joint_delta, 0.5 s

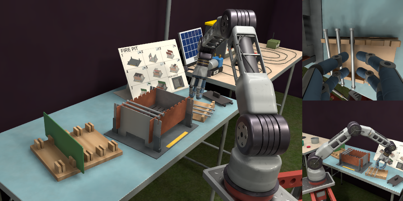R joints 108 46 77 11 75 27, 172 -583 74, 26 22 -94, -72 -61 -34, 13, tips 18 -15 146, 18 15 147, -18 15 147, -18 -15 147. Torso joints 293. Base. Camera 972 585 681, -39 -82 -42, -91 41 6

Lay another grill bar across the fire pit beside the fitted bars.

R498503516501479498505t500497501i500502500m500502500r500498500 B500500500
